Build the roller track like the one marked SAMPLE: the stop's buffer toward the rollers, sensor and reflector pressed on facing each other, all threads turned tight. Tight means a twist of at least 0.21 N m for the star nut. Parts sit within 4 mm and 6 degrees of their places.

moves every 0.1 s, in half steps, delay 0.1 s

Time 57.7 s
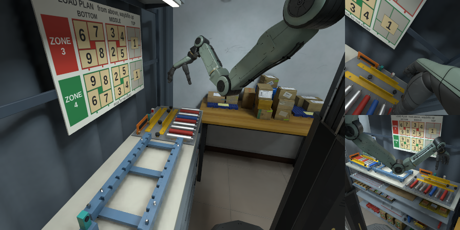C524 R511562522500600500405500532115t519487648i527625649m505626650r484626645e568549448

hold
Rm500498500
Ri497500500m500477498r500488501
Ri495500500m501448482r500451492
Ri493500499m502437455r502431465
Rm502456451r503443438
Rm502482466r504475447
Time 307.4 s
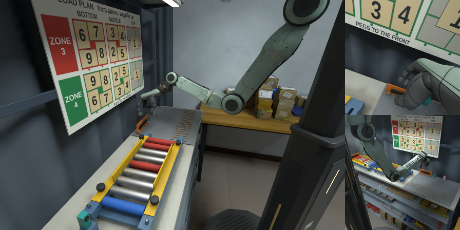C524 R459601475483595474407493535038t519528649i531584650m508585650r487549579e572567437

R469524544496484488500
R479518525498490492500
R492506509501496496500
hold
hold
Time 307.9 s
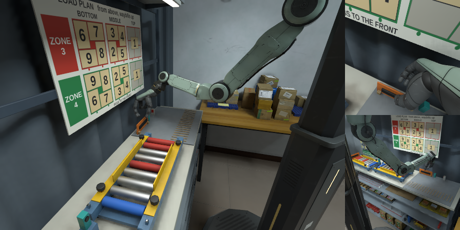C524 R454605483493595470403501525038t519528649i531584650m508585650r487549579e560557449

hold
hold
R498512499t500502500i500498500m500498500
R499524497t500505500i500494500m500495500
R502530497499500502500t500505500
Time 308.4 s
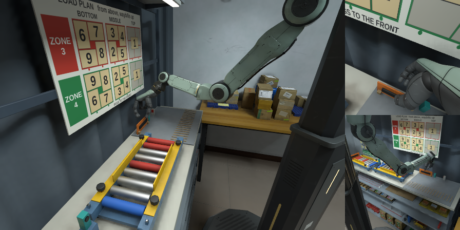C524 R454607483493595470403501525036t519529649i531583650m508584650r487549579e560557448

R501528498t500505500i500494500m500495500
R501524498t500504500i500494500m500495500
R500516500t500504500i500494500m500495500
R500508500t500504500i500494500m500495500
Rt500504500i500494500m500495500
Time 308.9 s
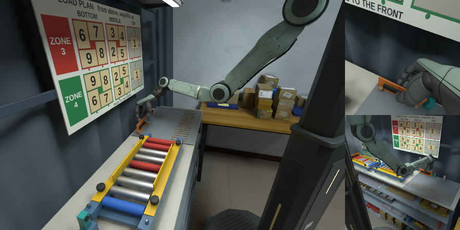C524 R454613482492595470403500525019t520536649i531573650m508575650r487549579e560557448

Rt500504500i500494500m500495500
R500500500t500505500i499494500m500495500
Rt500505500i499493500m500495500
Rt500505500m500495500
Rt500505500i500497499m500495500
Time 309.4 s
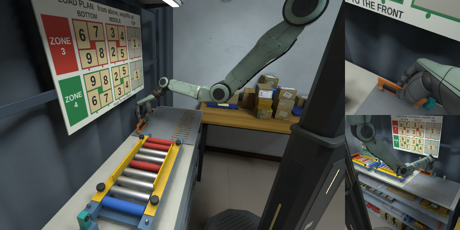C524 R454613483492595470403500525005t520542649i531565651m508568650r487549579e560557448

Rt500502500i500497499m500499500
Rt500508497i499493498m500498498r500500499
Rt501516494i498490496m500495496r500500496
Rt502521492i497487495m499492496
Rr500500496
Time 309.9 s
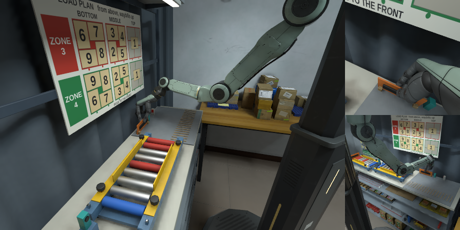C524 R454613483492595470403500526000t520544649i531562651m508564649r487549578e560557448

Rr500500497
Rr500500497
Rm500494497r500501497
hold
R500496500r500501497
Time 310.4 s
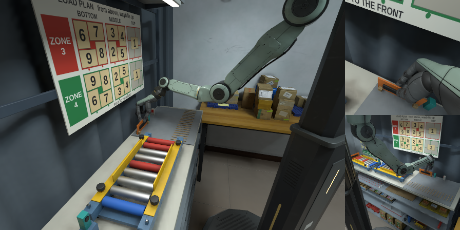C524 R454613483492595470403500526000t520545649i532562651m508563649r487549572e560557448

R501474498
R505452496500504500500i496487495r500501497
R520454487501516503500
R537466476501526503500
R544472469501532503500
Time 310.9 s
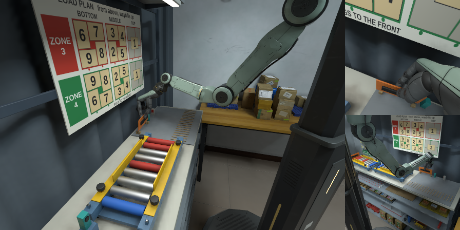C524 R457605481488595471406499534000t519545649i532561650m508564649r487551568e563560445

R546470463501540503500
R546470458501546503500
R544470455501548503500
R542472453501548503500
R541474452502550501500
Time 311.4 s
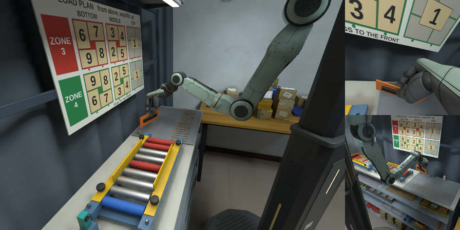C524 R467598471476595479424495565000t519545649i532561650m508564649r487551568e580571429

R538476453500550500500
R533482452500550500500t504521492r500501500
R532486451499550497500
R531490449499550497500
R529494445499550497500
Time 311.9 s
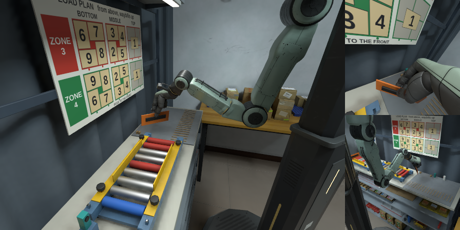C524 R477592459468594493463494593000t520545648i532561650m508564649r487552568e589574419

R530502443498548496500
R528508442495548497500
R525516443494546498500
R524520444494542498500
R521522454495532497500
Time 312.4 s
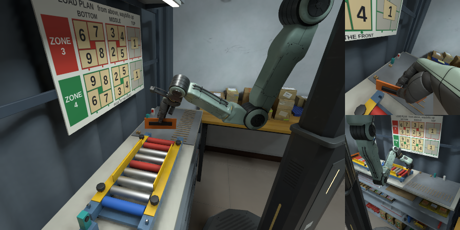C524 R485593444468594505508497600000t520545648i532561650m508564649r487552568e585573414

R515520467495522497500
R508512484
R503504495
R500500500498500499500
R500500500
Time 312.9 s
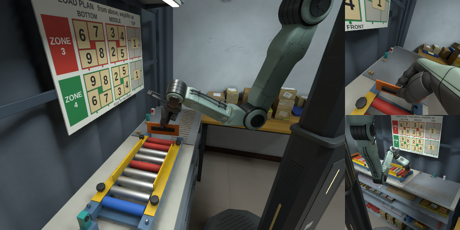C524 R489597437470595508525500597000t520545648i532561650m508564649r487552568e583572411

hold
hold
hold
R502502501497508501500
R503506502494518501500t505521492i495487494
R503508502496518502500
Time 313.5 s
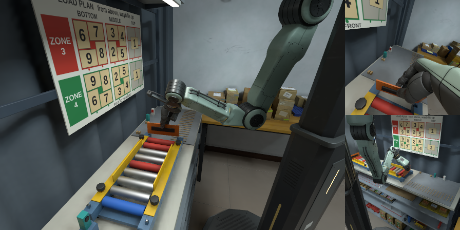C524 R489597437470595508530502595000t520545648i532561650m508564649r487552568e582572411

R503510499
R501510498
R500510500
R502510501
R502510501
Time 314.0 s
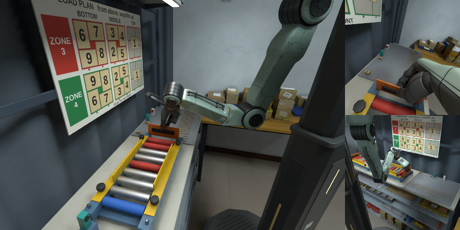C524 R489600437470595508535503594000t520545648i530561650m508564649r487552568e581572411

R500510500
R500510500
R500510500499500502500
hold
hold
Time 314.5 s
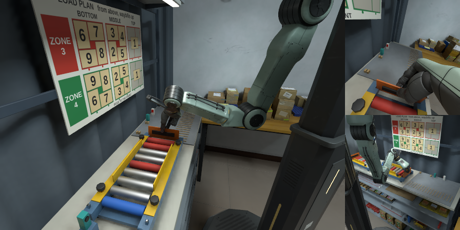C524 R489603437469595508535503593000t520545648i530561650m508564649r487552568e582572412

hold
Rt505519493i497488495
R500500500498500499500t502508498i499495498m500497499
Rt500499500i500501500m500501500
R500500500500500500500
Rm500501500
Rt500500499i500501500m500501500
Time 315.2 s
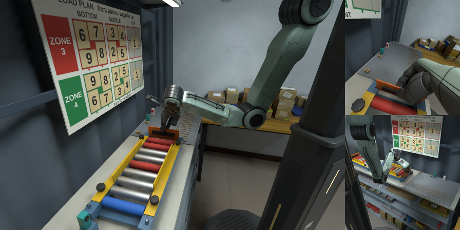C524 R489603437470595508535504593002t519543649i531563651m508566649r487552568e582572412

Rt500499500i500502500m500502500
Rt500495500i500507500m500505500r500499502
R500488500t500490500i500513500m500509500r500498506
R500474500t500493500i500510499r500497508
R500462500t500497500r500498508
R500458500t500501500i500501500
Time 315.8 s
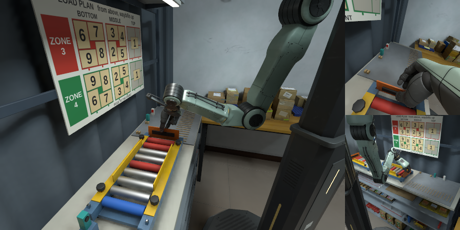C524 R489601437470595508535504593020t519535648i530574650m508574649r487549573e581572412

R500472500t500502500r500500503
Rr500500502
R500498500
hold
hold
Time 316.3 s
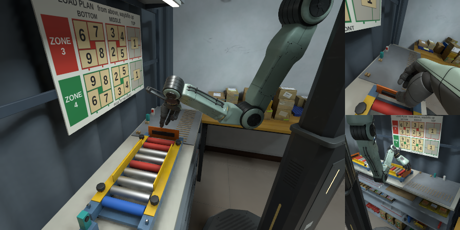C524 R489595437470595508535504593020t519536648i531575650m508576649r487548580e579571411

hold
Rt500499501i500503501
Rt500489502i499515503m499492495
Rt500471503i495532503m498479473
Rt500459499i491540498m499480455
Rt500464496i492532494m500490455
Ri498517496m501498471
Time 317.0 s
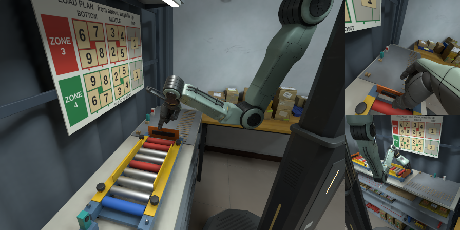C524 R489595437470595508535504593054t519509652i526608653m506555620r487548580e579571411

Ri497507498m501498490
Rm501499495
hold
hold
hold
